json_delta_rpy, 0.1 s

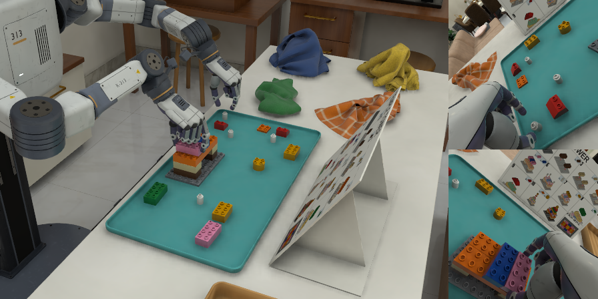R 555 26 90, 1 0 -100, 100 0 1, 39, tips 16 11 124, 16 83 125, 6 45 62, -10 43 56, -22 42 51. L 524 331 53, 0 0 -100, -100 5 0, 18, tips 15 -24 124, 15 -70 125, 6 -44 74, -10 -40 66, -21 -39 59. Camera 1073 -1005 800, -32 78 -53, 92 39 2

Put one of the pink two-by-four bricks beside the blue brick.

{"right": {"position": {"x": 0.5, "y": 0.1, "z": 2.1}, "thumb": {"thumb_x": 0.0, "thumb_y": -7.1, "thumb_z": 0.5}, "index": {"index_x": -0.5, "index_y": 7.1, "index_z": 0.5}}, "left": {"grip": 0.18}}
